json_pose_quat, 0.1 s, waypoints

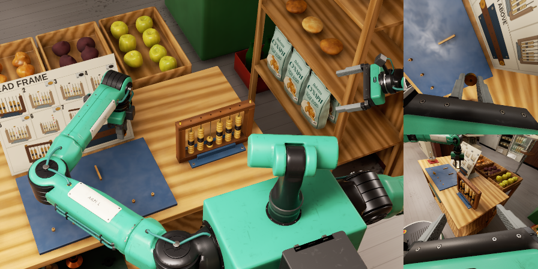R 413 -375 359, 51 70 -50, 86 -45 25, 110. L 677 219 136, 0 0 -100, 84 -54 0, 26. Base. Camera -590 475 1588, 61 -25 -75, -36 -93 2
{"right": {"position": [0.413, -0.375, 0.359], "rotation": [0.158, -0.706, -0.500, -0.475], "gripper": 0.110}, "left": {"position": [0.677, 0.219, 0.136], "rotation": [0.002, -0.876, -0.482, 0.000], "gripper": 0.026}, "base": [0.000, 0.000, 0.000]}

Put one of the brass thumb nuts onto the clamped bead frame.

{"left": {"position": [0.682, 0.172, 0.163], "rotation": [0.001, -0.875, -0.485, 0.000], "gripper": 0.000}, "base": [0.000, 0.000, -0.001]}
